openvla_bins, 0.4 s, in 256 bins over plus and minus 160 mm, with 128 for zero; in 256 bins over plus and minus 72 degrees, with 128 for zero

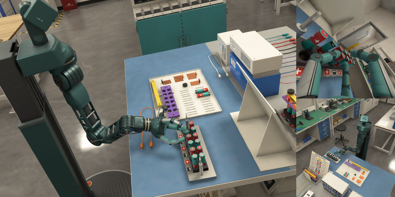R 145 143 1139, 85 17 -49, -51 9 -85, 32, tips 0 -24 152, 21 12 152, -21 12 153. Base. Camera 880, -18 -80 -57

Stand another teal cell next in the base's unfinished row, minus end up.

100 96 87 103 127 123 53 128 128 128 128 128 128 129 128 128 128 128 128
